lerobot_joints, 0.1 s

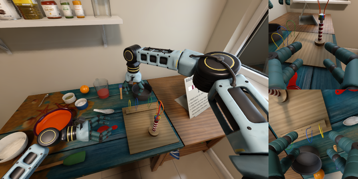R joints 107 19 -110 64 112 -86 -28, 570 -114 1001, -2 0 -100, 34 94 -1, 54, tips 19 -35 131, 19 35 131, -19 35 131, -19 -35 131. L joints 6 43 -23 116 105 -53 25, 415 48 937, 15 -96 -26, -99 -15 0, 40, tips 18 28 131, 19 -28 131, -19 -28 131, -19 28 131. Torso joints 679. Base. Camera 137 -19 1389, 74 -17 -65, -22 -97 0
{"right_j1.pos": 107.4, "right_j2.pos": 18.6, "right_j3.pos": -109.7, "right_j4.pos": 64.3, "right_j5.pos": 111.8, "right_j6.pos": -85.8, "right_j7.pos": -28.1, "right_grip.pos": 48, "right_thumb_x.pos": 18.5, "right_thumb_y.pos": -34.9, "right_thumb_z.pos": 130.9, "right_index_x.pos": 18.6, "right_index_y.pos": 35.3, "right_index_z.pos": 131.0, "right_middle_x.pos": -18.6, "right_middle_y.pos": 34.8, "right_middle_z.pos": 130.9, "right_ring_x.pos": -18.6, "right_ring_y.pos": -35.2, "right_ring_z.pos": 131.0, "left_j1.pos": 6.3, "left_j2.pos": 42.6, "left_j3.pos": -23.0, "left_j4.pos": 115.9, "left_j5.pos": 104.7, "left_j6.pos": -52.8, "left_j7.pos": 25.1, "left_grip.pos": 36, "left_thumb_x.pos": 18.2, "left_thumb_y.pos": 27.9, "left_thumb_z.pos": 130.6, "left_index_x.pos": 18.6, "left_index_y.pos": -28.2, "left_index_z.pos": 131.1, "left_middle_x.pos": -18.6, "left_middle_y.pos": -28.1, "left_middle_z.pos": 130.6, "left_ring_x.pos": -18.6, "left_ring_y.pos": 28.2, "left_ring_z.pos": 130.7, "t1.pos": 679.3, "forward.pos": 0.0, "left.pos": 0.0, "turn_left.pos": 0.0}

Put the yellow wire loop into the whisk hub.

{"right_j1.pos": 99.8, "right_j2.pos": 10.7, "right_j3.pos": -110.6, "right_j4.pos": 51.5, "right_j5.pos": 109.5, "right_j6.pos": -81.7, "right_j7.pos": -47.1, "right_grip.pos": 48, "right_thumb_x.pos": 18.5, "right_thumb_y.pos": -34.9, "right_thumb_z.pos": 130.9, "right_index_x.pos": 18.6, "right_index_y.pos": 35.8, "right_index_z.pos": 131.0, "right_middle_x.pos": -18.6, "right_middle_y.pos": 34.9, "right_middle_z.pos": 130.5, "right_ring_x.pos": -18.6, "right_ring_y.pos": -35.6, "right_ring_z.pos": 131.0, "left_j1.pos": 6.3, "left_j2.pos": 42.6, "left_j3.pos": -23.0, "left_j4.pos": 116.0, "left_j5.pos": 104.7, "left_j6.pos": -52.8, "left_j7.pos": 25.2, "left_grip.pos": 36, "left_thumb_x.pos": 18.0, "left_thumb_y.pos": 28.1, "left_thumb_z.pos": 130.5, "left_index_x.pos": 18.6, "left_index_y.pos": -28.1, "left_index_z.pos": 131.1, "left_middle_x.pos": -18.6, "left_middle_y.pos": -27.8, "left_middle_z.pos": 130.6, "left_ring_x.pos": -18.6, "left_ring_y.pos": 28.0, "left_ring_z.pos": 130.7, "t1.pos": 679.0, "forward.pos": 0.0, "left.pos": -0.1, "turn_left.pos": 0.0}
